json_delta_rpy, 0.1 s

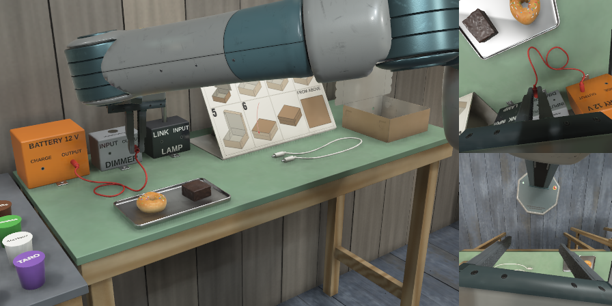R 362 21 332, 0 0 -100, 0 100 0, 128. L 764 403 81, 30 -3 -95, 9 100 0, 12. Base. Camera -399 702 522, 84 -40 -36, -43 -90 -2

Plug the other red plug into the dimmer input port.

{"left": {"position": {"x": 5.8, "y": 9.6, "z": -5.1}, "rotation": {"roll": 0.0, "pitch": 0.0, "yaw": 2.8}, "grip": 0.00}}
